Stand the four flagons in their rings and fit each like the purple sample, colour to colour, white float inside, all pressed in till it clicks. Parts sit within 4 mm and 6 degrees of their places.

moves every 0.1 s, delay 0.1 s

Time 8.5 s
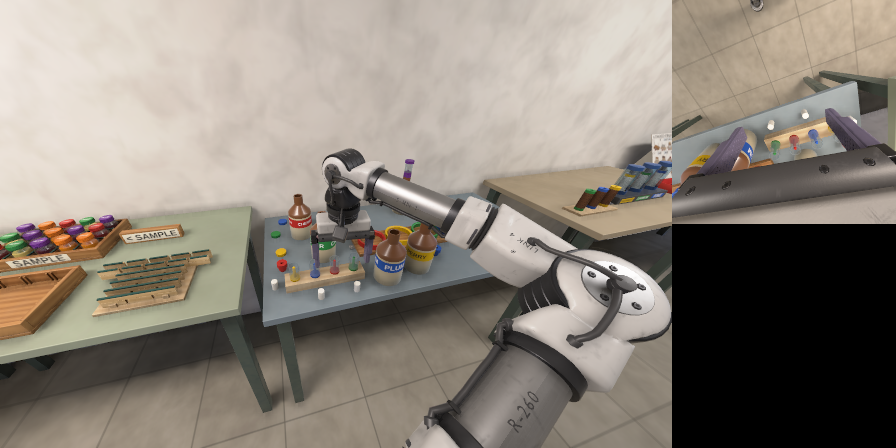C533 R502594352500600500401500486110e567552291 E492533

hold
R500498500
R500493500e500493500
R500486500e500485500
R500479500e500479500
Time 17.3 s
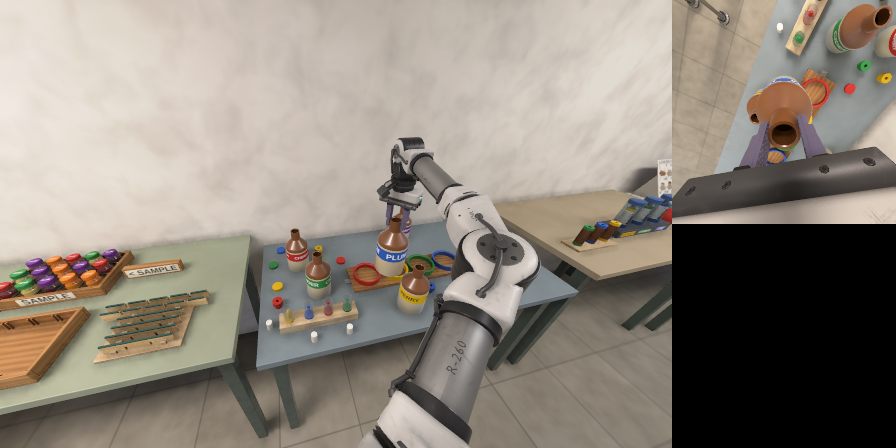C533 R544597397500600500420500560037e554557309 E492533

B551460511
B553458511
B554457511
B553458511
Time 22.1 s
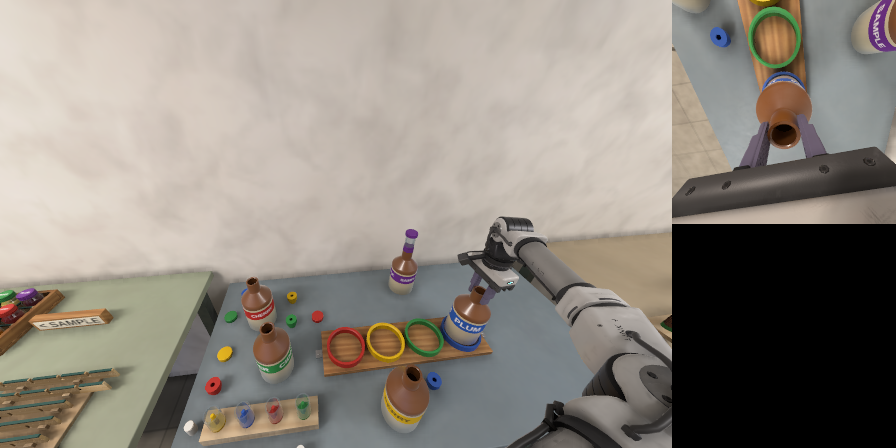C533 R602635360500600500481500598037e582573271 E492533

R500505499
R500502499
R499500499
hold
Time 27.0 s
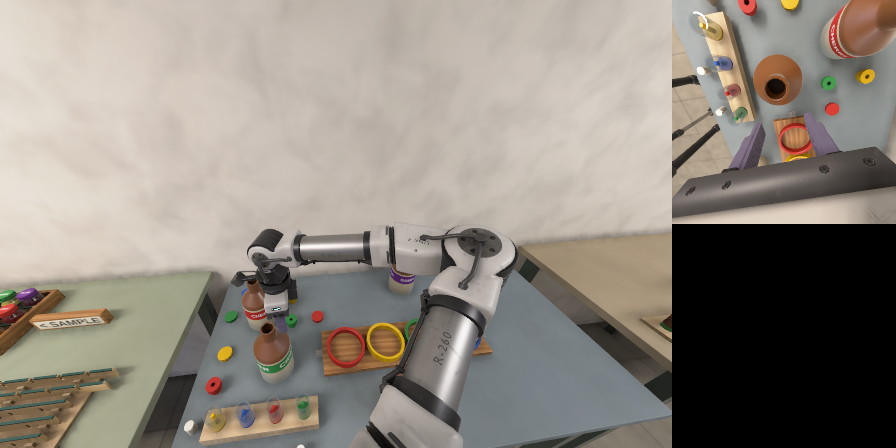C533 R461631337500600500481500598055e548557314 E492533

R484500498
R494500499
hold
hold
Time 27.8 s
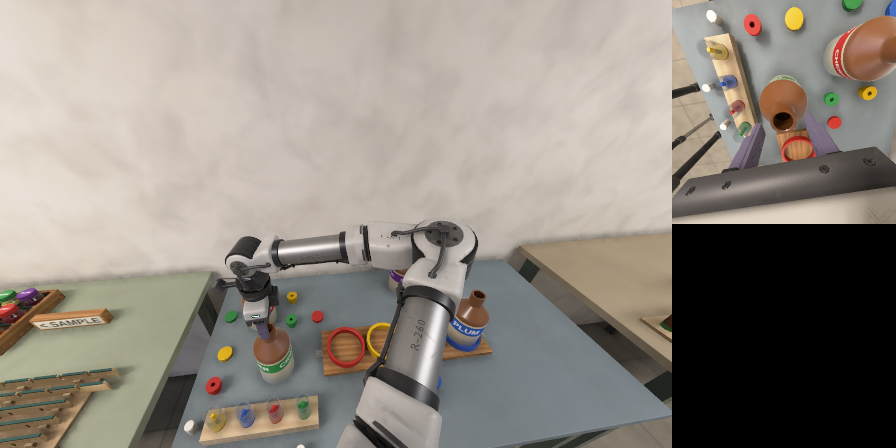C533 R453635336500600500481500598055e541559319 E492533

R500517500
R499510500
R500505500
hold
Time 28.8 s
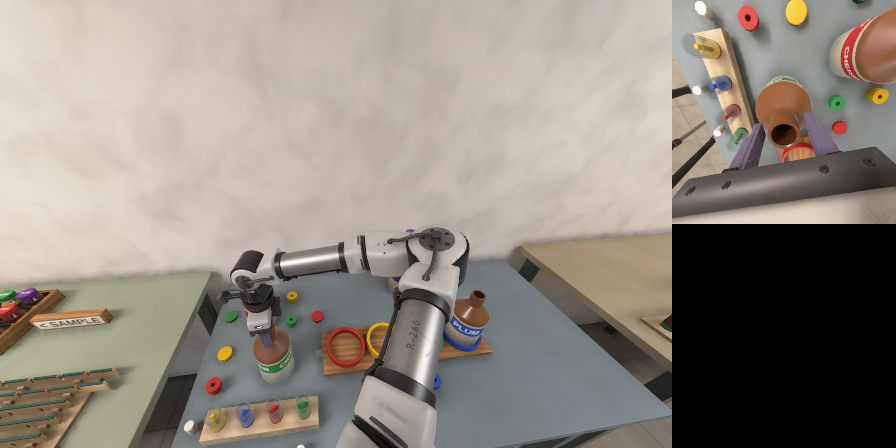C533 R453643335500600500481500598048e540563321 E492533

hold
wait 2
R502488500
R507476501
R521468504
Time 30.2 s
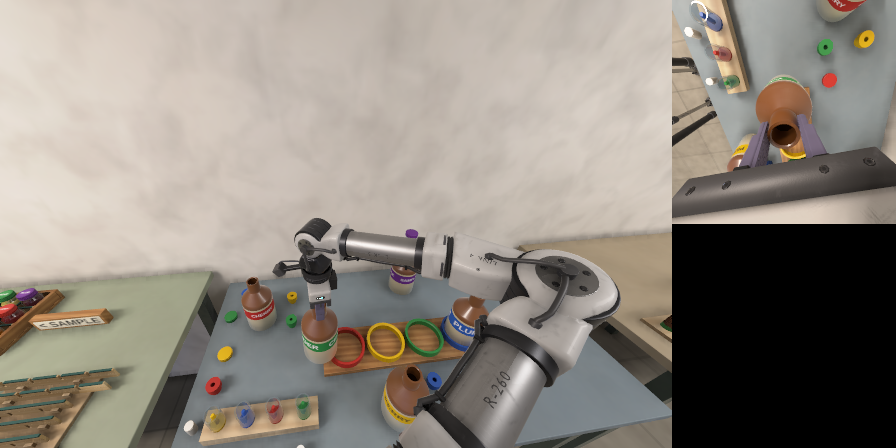C533 R490626342500600500481500598038e567557294 E492533

R553485508
R553485508
R553484508
R553485509
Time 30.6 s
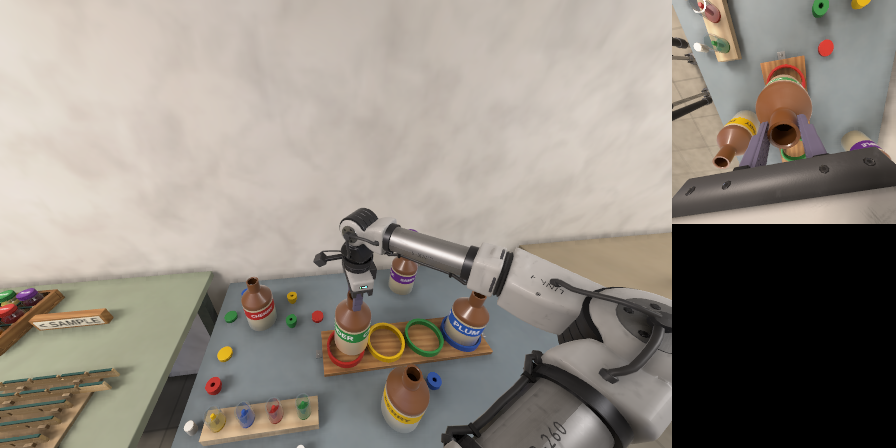C533 R513622346500600500481500598037e575558280 E492533

R553487509
R553493508
R553499508
R553506508
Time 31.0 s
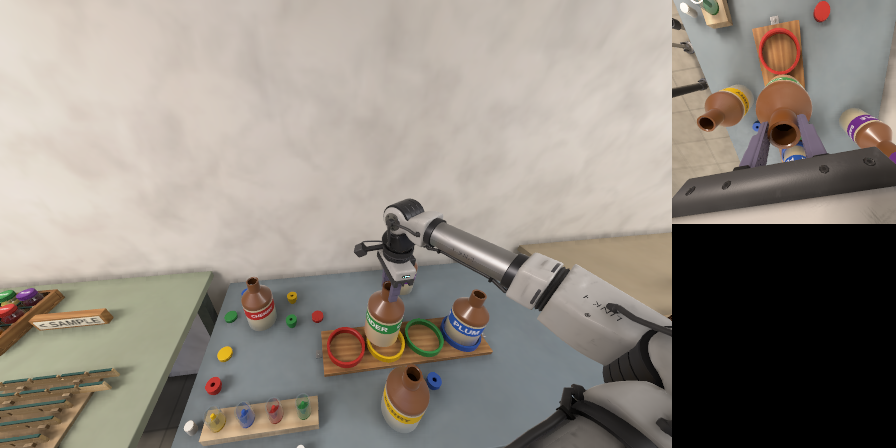C533 R535619350500600500481500598037e580560270 E492533

R552510508
R550512508
R547513507
R538512505
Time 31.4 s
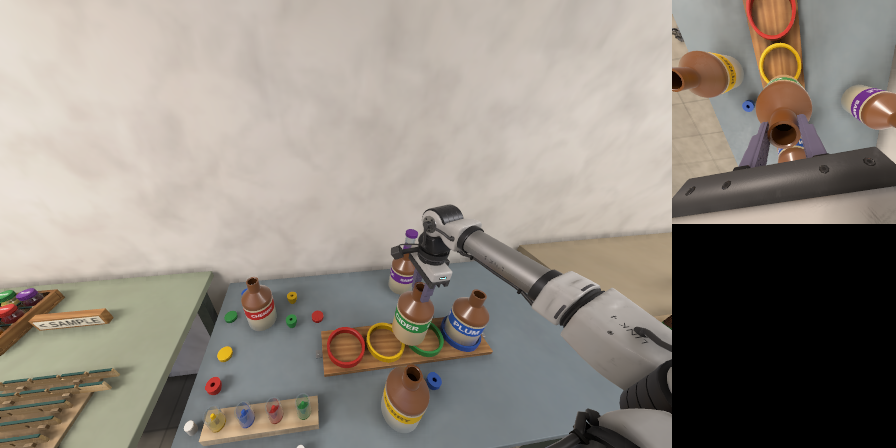C533 R558624353500600500481500598037e582565265 E492533

R527509504
R513503503
hold
hold
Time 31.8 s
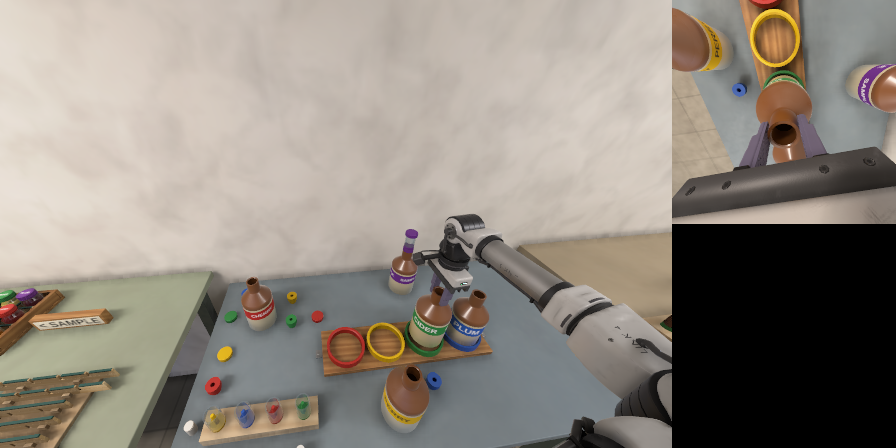C533 R571630355500600500481500598037e583569265 E492533

hold
hold
hold
R499494499
R499493499
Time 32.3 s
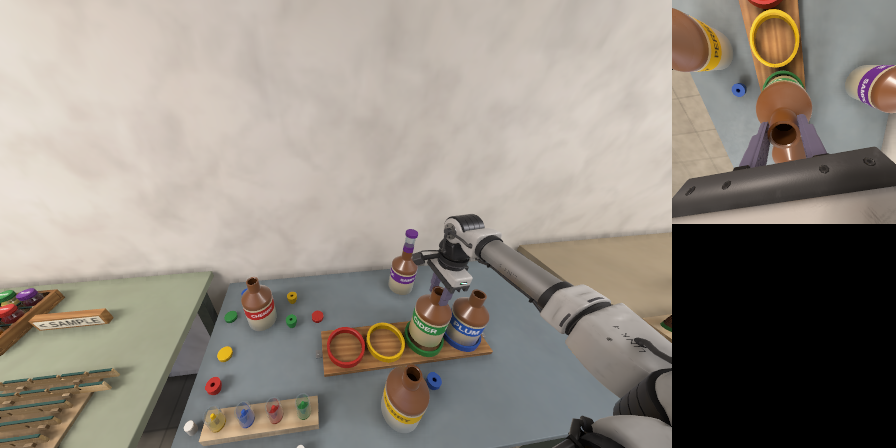C533 R570630356500600500481500598037e583569265 E492533

hold
hold
hold
R499498499
R499503498
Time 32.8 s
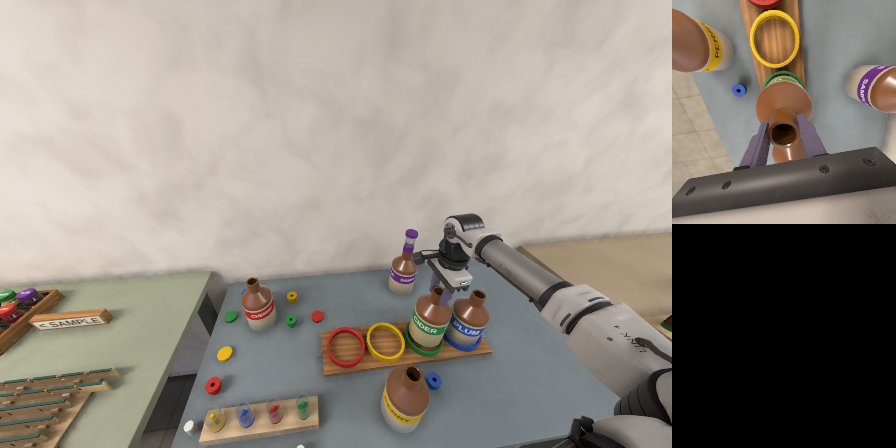C533 R570630356500600500481500598037e583569265 E492533

R499507498
R500508499
R500507500
R500507499
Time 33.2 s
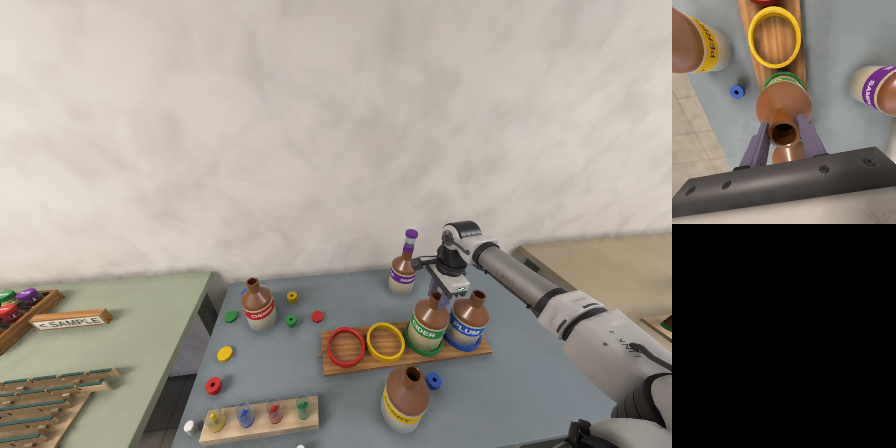C533 R570635355500600500481500598037e583571265 E492533

R500505499
R500503499
R499501499
R499501499
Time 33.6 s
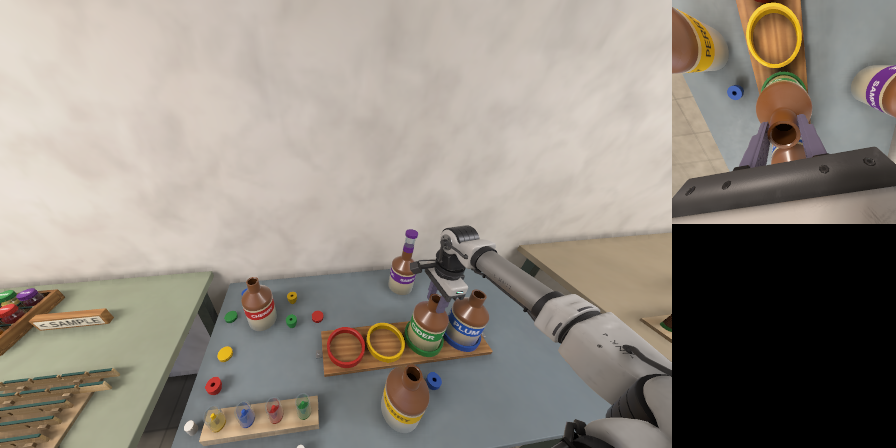C533 R570638356500600500481500598037e583573266 E492533

hold
hold
R499502499500500500514
R499499499
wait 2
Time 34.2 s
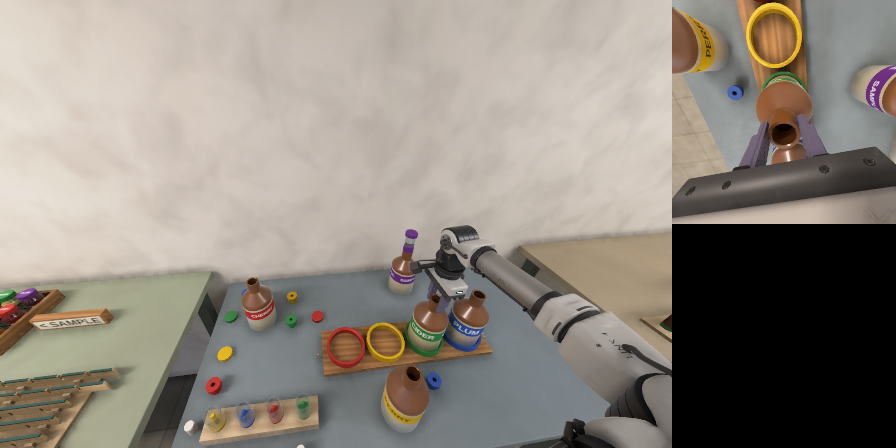C533 R570638356500600500481500598044e583573266 E492533

hold
hold
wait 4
R501501500
hold
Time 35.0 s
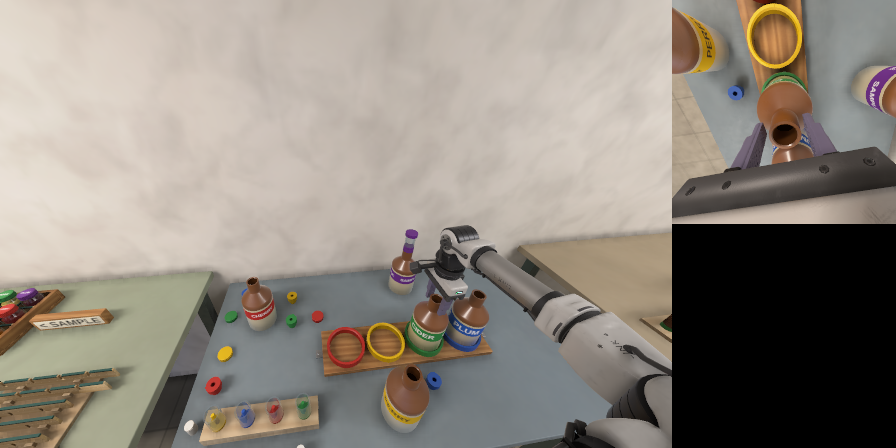C533 R570638355500600500481500598051e583573266 E492533

hold
hold
E504508
E515528
E527551
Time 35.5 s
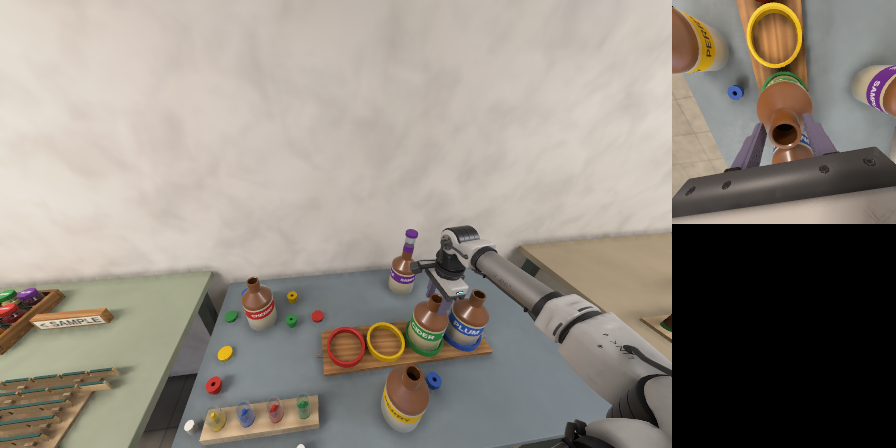C533 R570638355500600500481500598051e584573265 E492533

E532562
E526550
hold
hold
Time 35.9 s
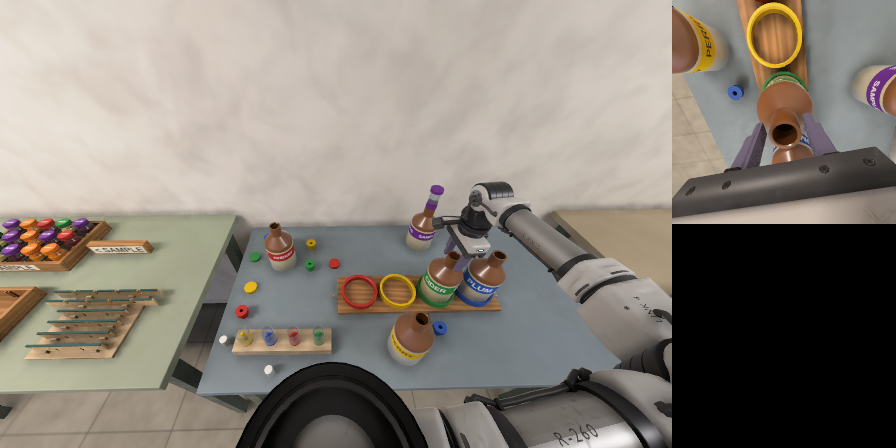C546 R584633348500600500492500600051e587568258 E499545

hold
hold
hold
hold
R500489500
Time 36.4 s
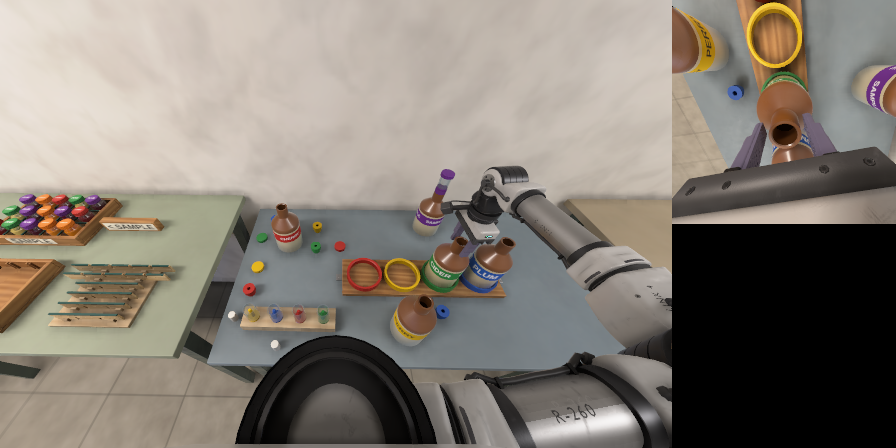C548 R587632347500600500494500600051e588567256 E500548

R499478499
R496475495
R491478490
R483480480
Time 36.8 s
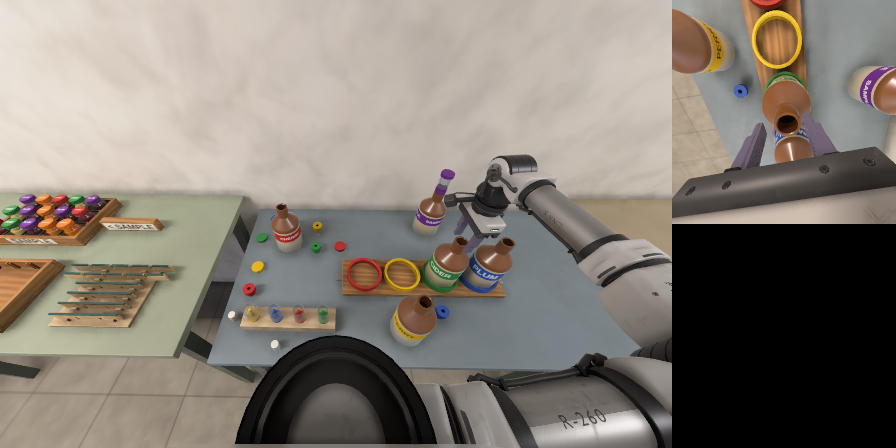C548 R586624346500600500494500600051e588564255 E500548

R476480471500500500503
R471481465
R469483463
R468488462
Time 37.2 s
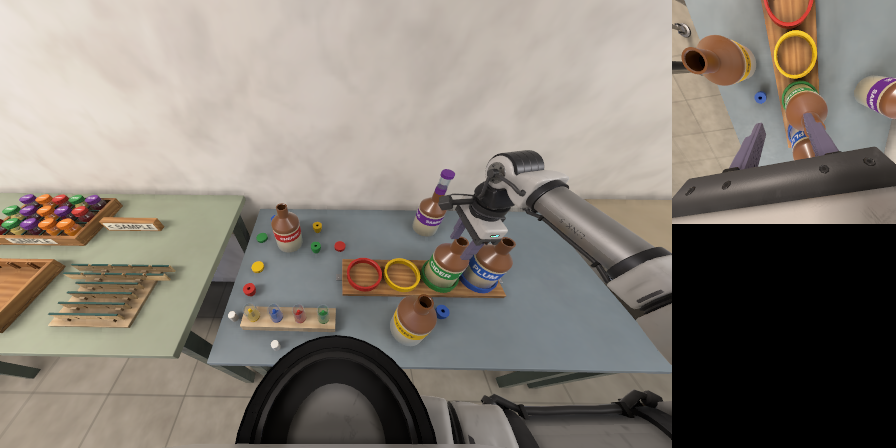C548 R575616333500600501494499600054e587558244 E500548

R467492461
R467498461
R467504462
R469515465e493500473
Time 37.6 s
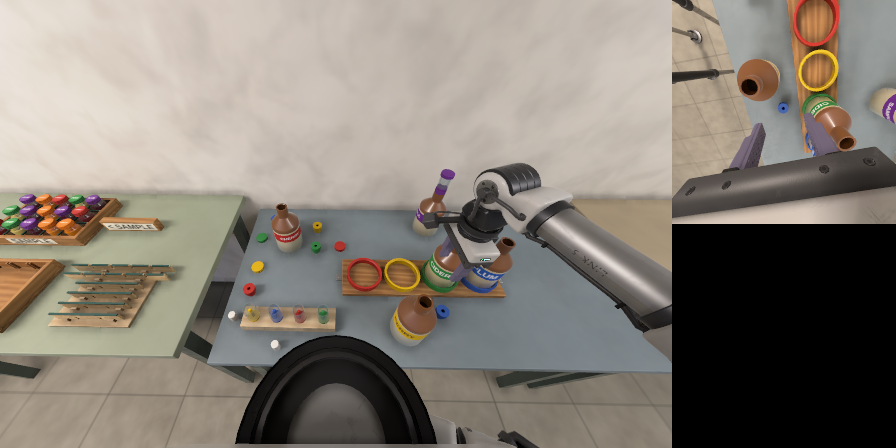C548 R562614317501600500494500600054e584554230 E500548

R473524470
R482527480
R491523490
R497514496
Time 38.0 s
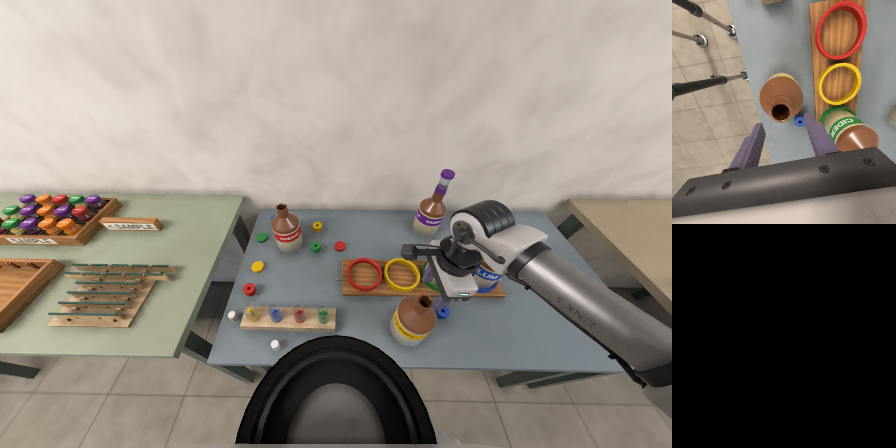C548 R552623306500600500494500600054e582556220 E500548

hold
hold
hold
R500510500
R500520499
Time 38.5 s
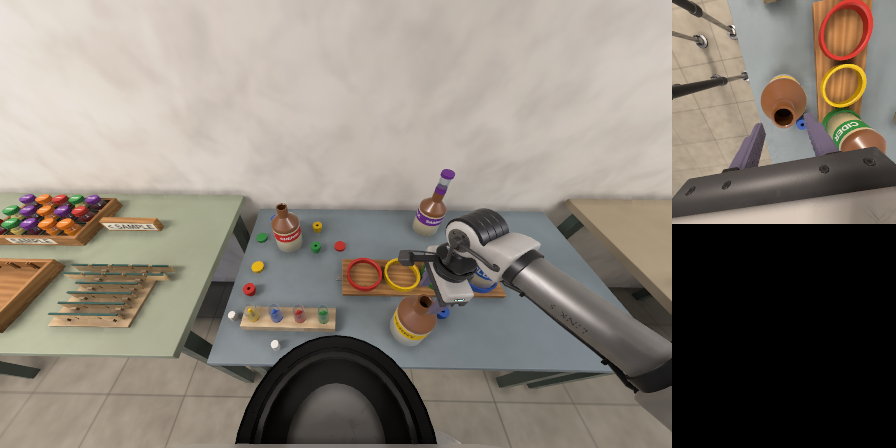C548 R552625305500600500494500600054e582558220 E500548

R500524499
R500521500
R500516500
R500511500
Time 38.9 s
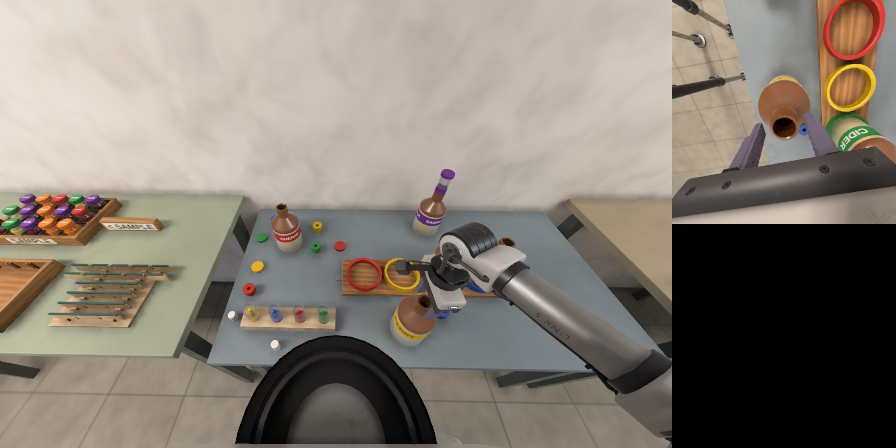C548 R552634305500600500494500600054e584562221 E500548

hold
hold
hold
R500500500500500500473
hold
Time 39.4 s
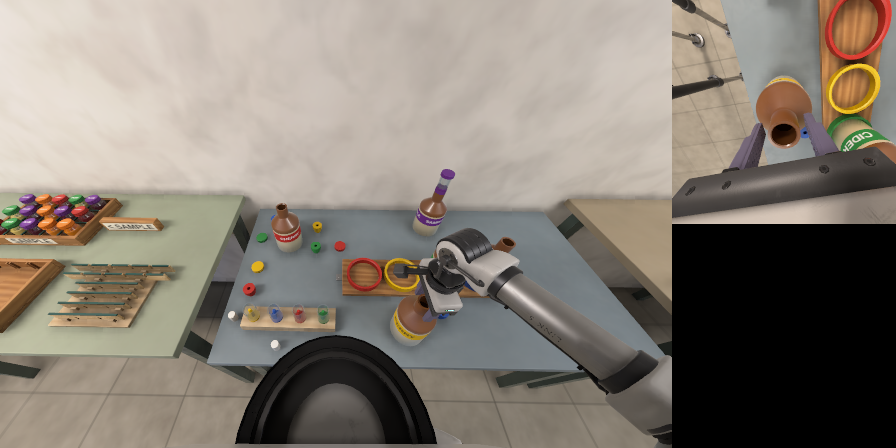C548 R552637305500600500494500600054e584563221 E500548

R500501500
hold
hold
hold
hold
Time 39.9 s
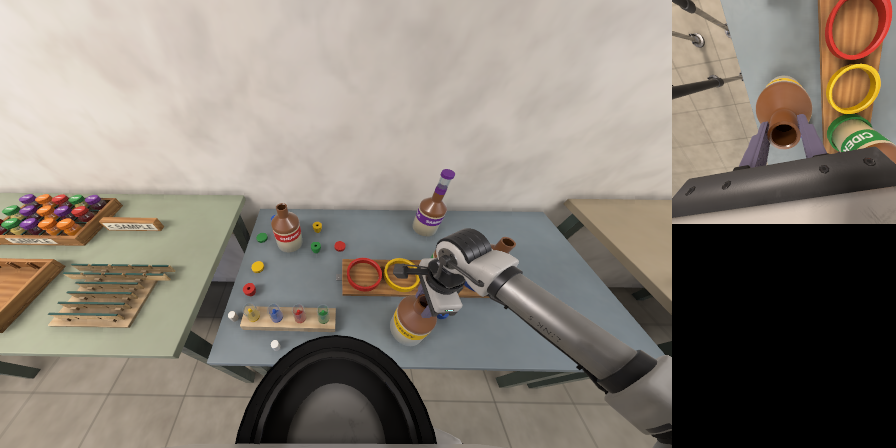C548 R552637305500600500494500600037e584563221 E500548

hold
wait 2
R501487500
R501474503
R502461513
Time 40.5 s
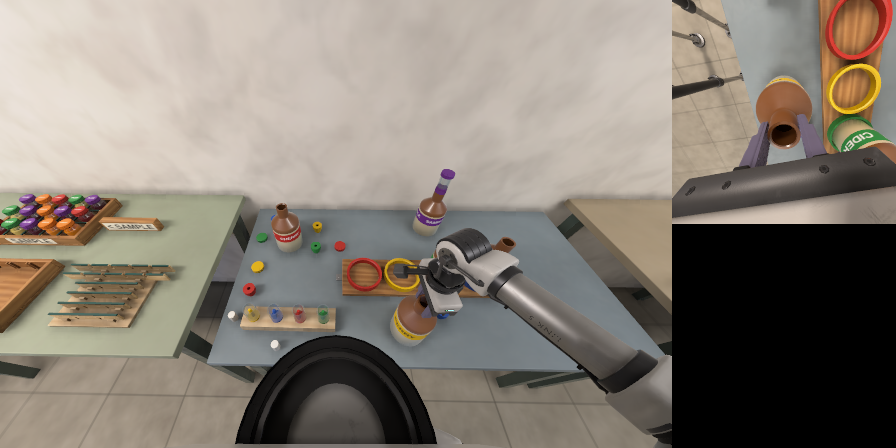C548 R552636304499600499494501600038e584563221 E500548

R502452525
R502457537
R503469545
R503483549
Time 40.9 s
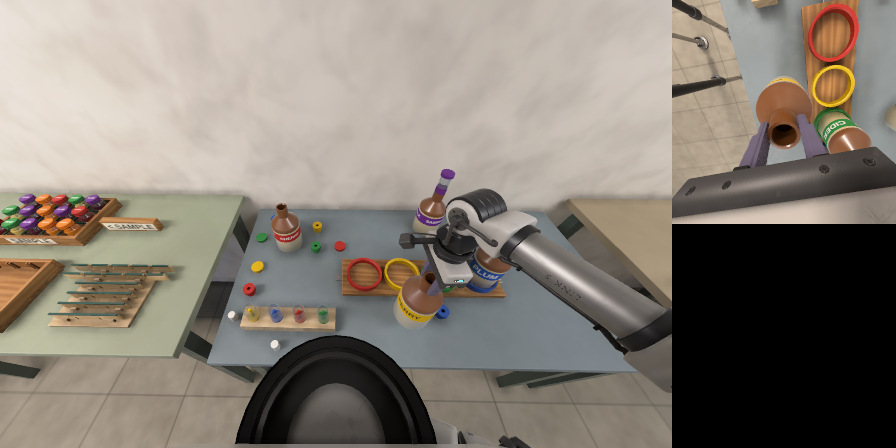C548 R552620314499600499494501600038e584555230 E500548

R504493552
R503503551
R503510547
R503512536
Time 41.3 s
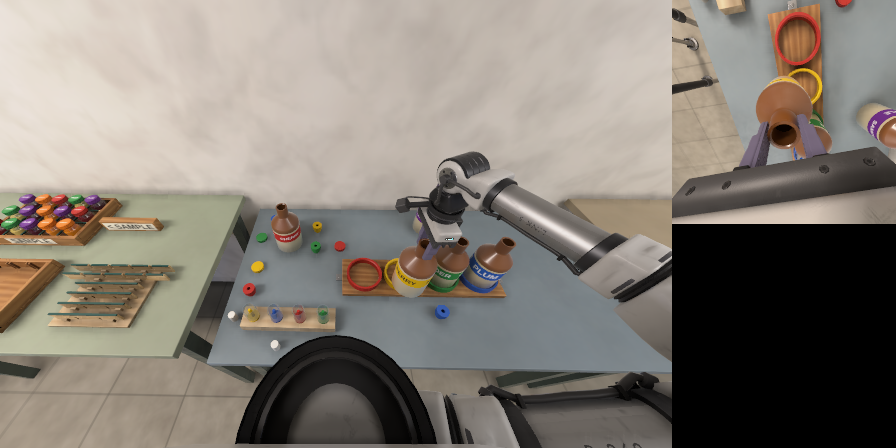C548 R554618336500600500494500600038e586554250 E500548

R502511524
R501504511
hold
hold
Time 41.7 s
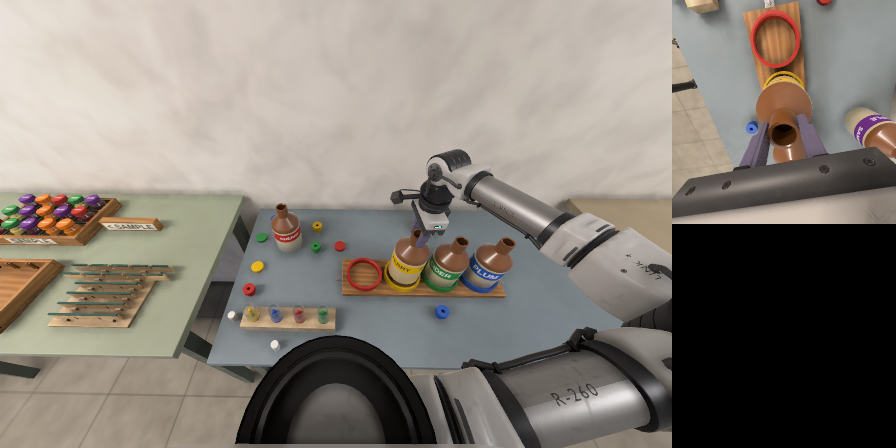C548 R554625347500600500494500600038e585558262 E500548

hold
hold
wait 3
R500494499
hold
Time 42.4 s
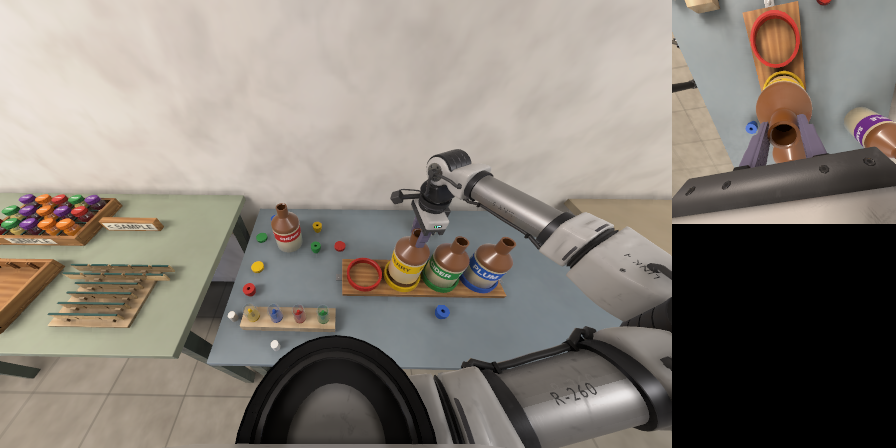C548 R555624347500600500494500600038e586558262 E500548

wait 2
R499499499
R499504499
R499508499
R499508499
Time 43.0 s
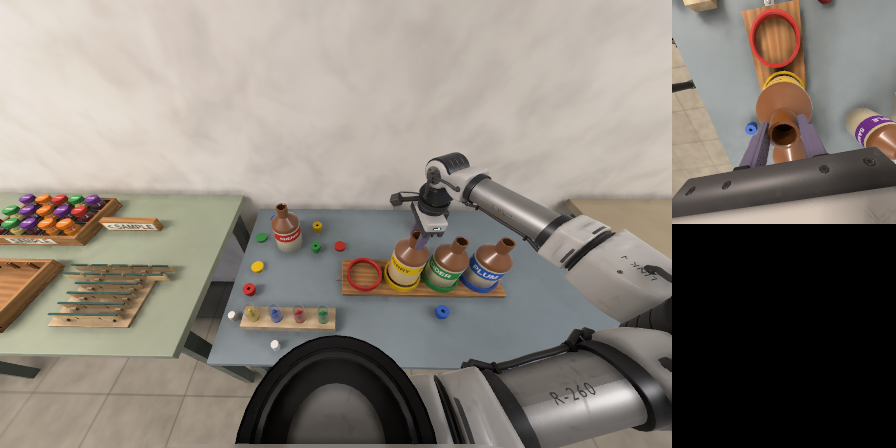C548 R554627347500600500494500600038e586559262 E500548

R500508499
R500507499
R500506499
R500503499
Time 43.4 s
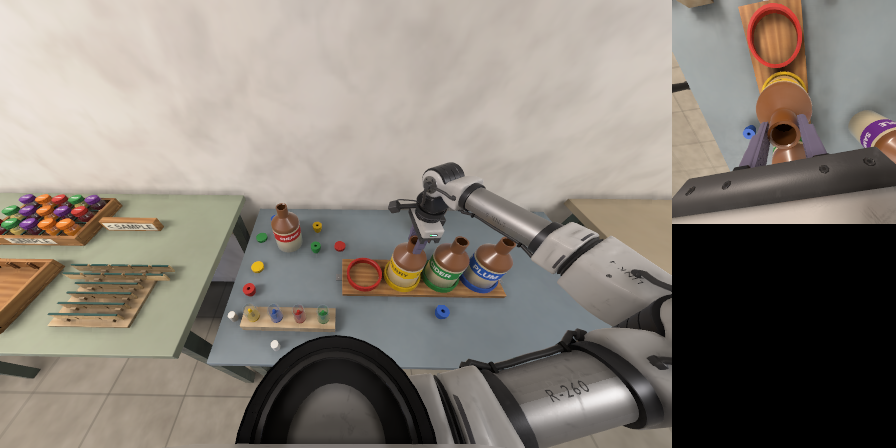C548 R554632347500600500494500600038e586561262 E500548

R499501499
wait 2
R499502500500500500514
R499500500
R499499499
hold
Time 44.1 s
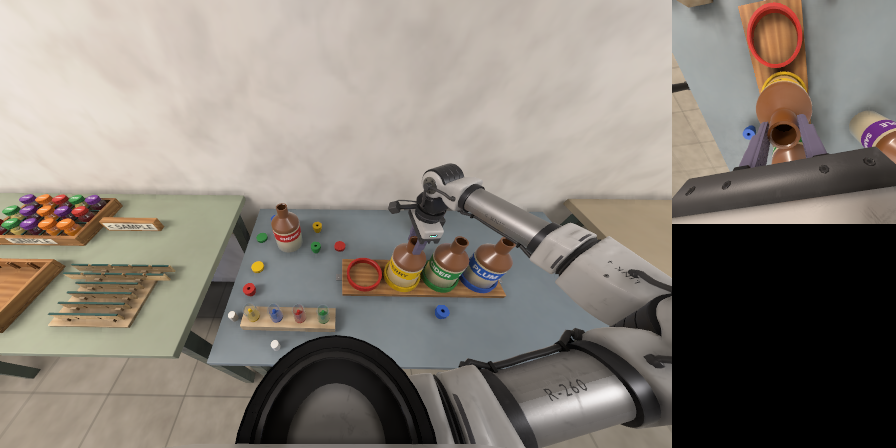C548 R555633347500600500494500600037e586562263 E500548

hold
hold
hold
hold
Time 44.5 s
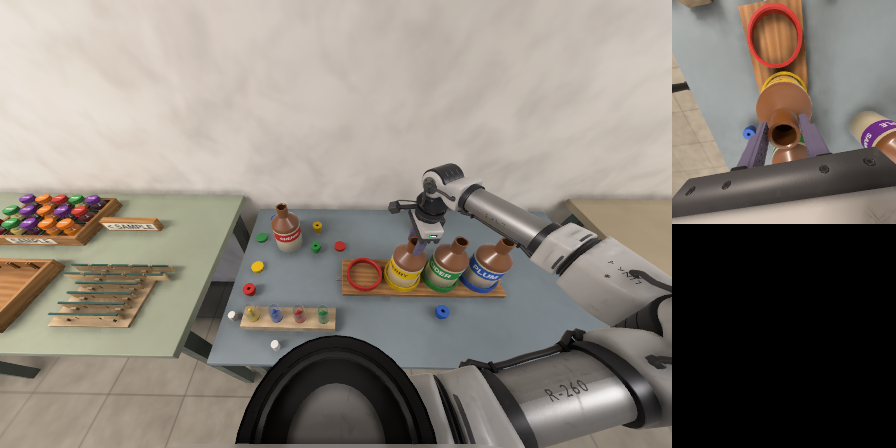C548 R554632347500600500494500600049e586562262 E500548

hold
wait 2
R501501501
hold
hold
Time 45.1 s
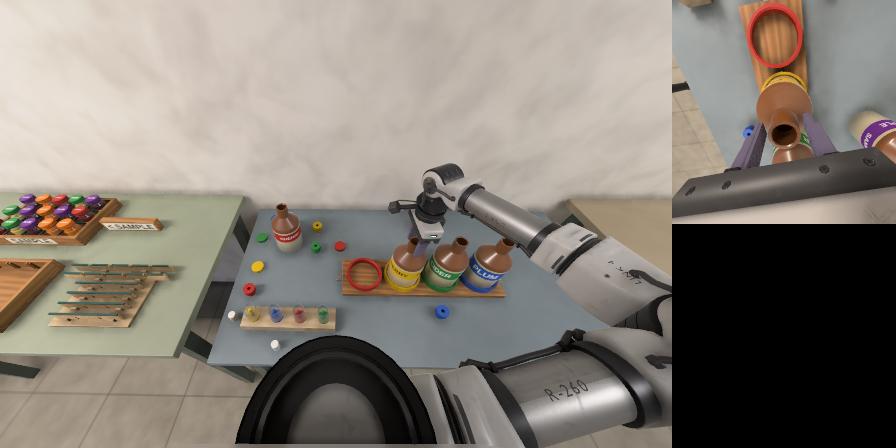C548 R555632347500600500494500600052e586562263 E500548

hold
R500488499
R498477500
R492474503
R484478507
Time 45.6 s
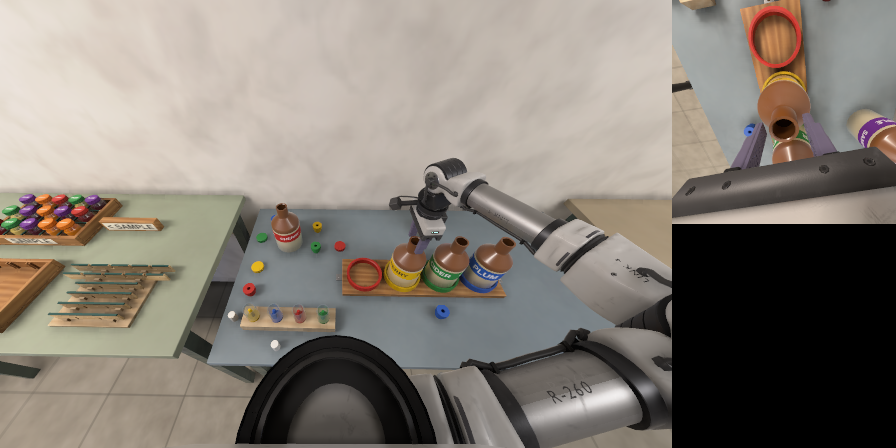C548 R554628347500600500494500600052e586560262 E500548

R470481512
R458483516
R452485518
R451487519500500500503
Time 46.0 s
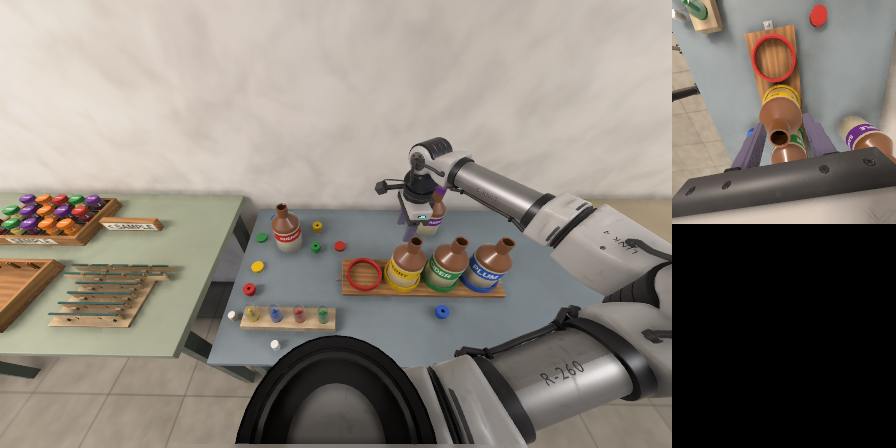C548 R543619352500600500494500600052e583555270 E500548

R451489519
R451491518
R450494518
R450498519
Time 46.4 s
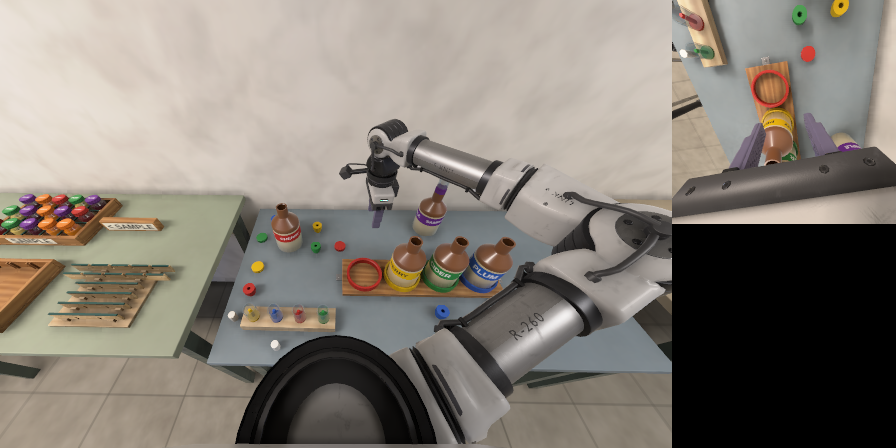C548 R522614359500600500494500600055e576551286 E500548

R451505519
R451511518
R451514518
R452514518
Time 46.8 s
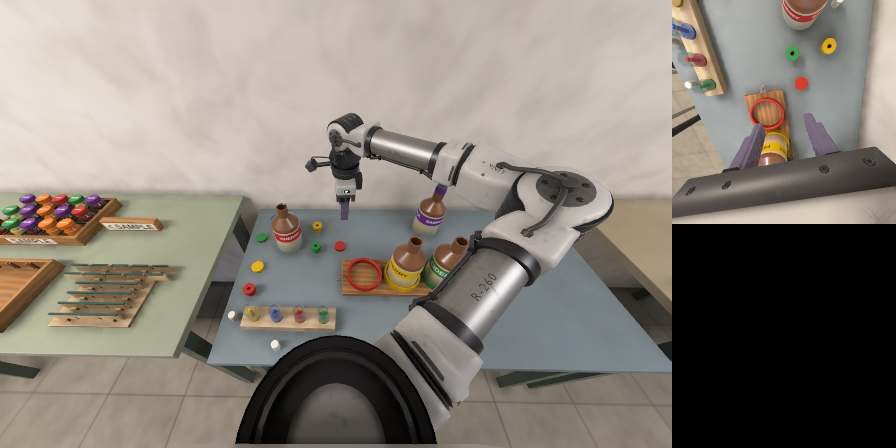C548 R500616367500600500494500600055e565551303 E500548

R452512519
R451511520
R451509520
R451508519
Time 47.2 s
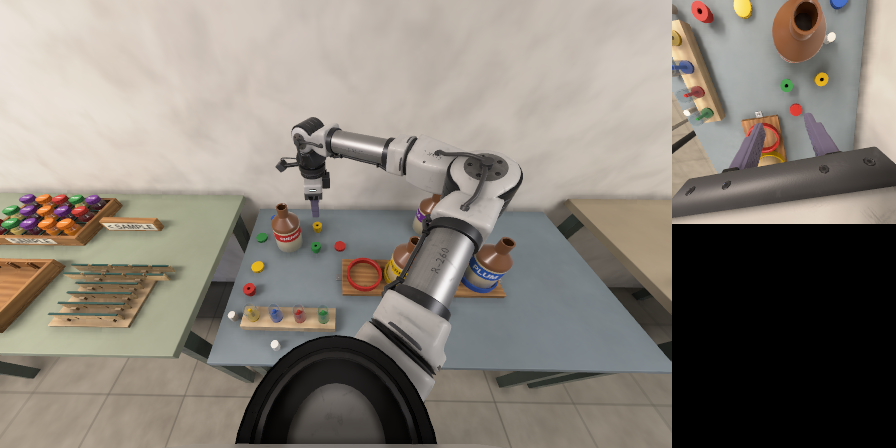C548 R480621375500600500494500600055e550555318 E500548

R451506519
R453506518
R462505515
R473505511
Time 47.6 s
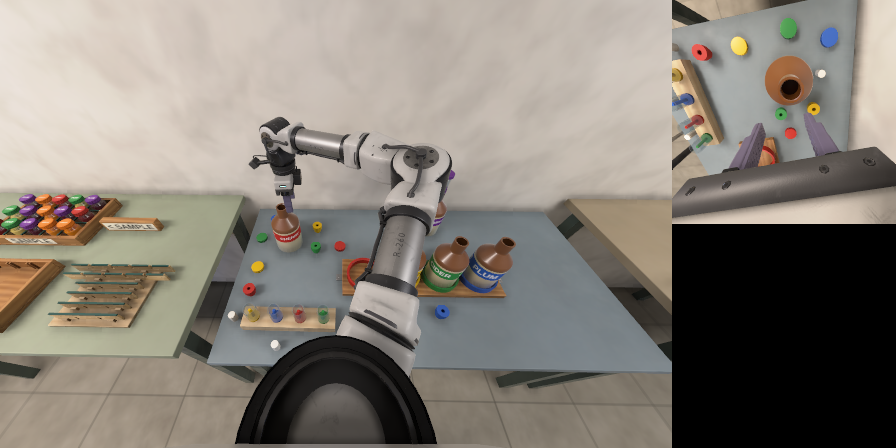C548 R459624383500600500494500600055e532558329 E500548

R486503506
hold
hold
hold
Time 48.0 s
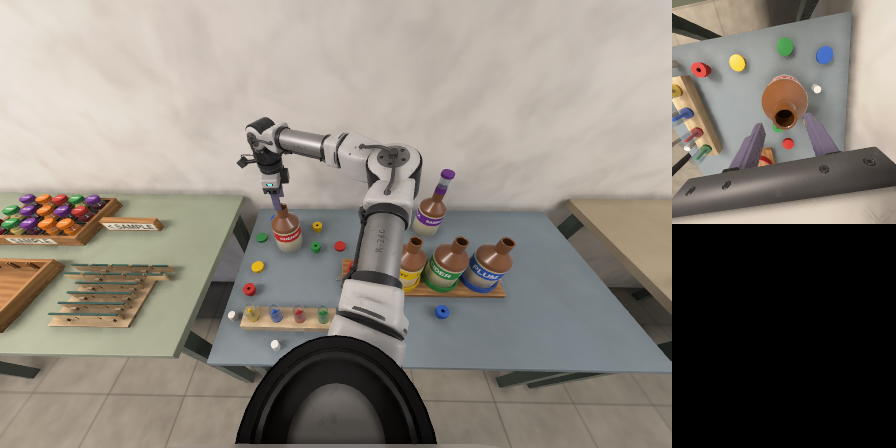C548 R451626386500600500494500600055e524560332 E500548

hold
hold
R500510501
R501519501
